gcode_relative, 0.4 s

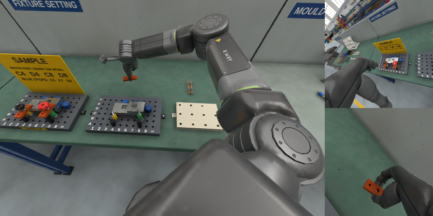R 624 -269 85, 0 0 -100, 93 -38 0, 23, tips 16 25 124, 23 63 125, 6 63 125, -10 42 56, -22 42 51. L 429 165 430, 0 0 -100, -100 0 0, 96, tips 15 12 123, 21 -106 124, 4 -106 125, -13 -107 122, -28 -104 102. Base. Head -38 51. Camera 58 -47 546, 48 -39 -79, -62 -79 1

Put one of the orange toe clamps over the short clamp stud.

T1 G91 G1 X-37.8 Y41.7 Z19.4 A0.1 B0.1 C16.3 S7.6
